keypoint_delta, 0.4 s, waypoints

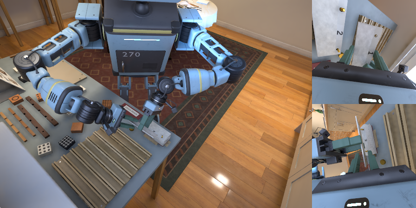R -47 649 507, 79 57 24, -40 77 -50, 24. L 1 659 500, -40 77 -51, -40 -64 -66, 57. Base. Camera 767, 6 71 70, 100 -8 0

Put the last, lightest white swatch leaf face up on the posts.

R493495500515471521482532481 L502498498506516513506502508 B500500500
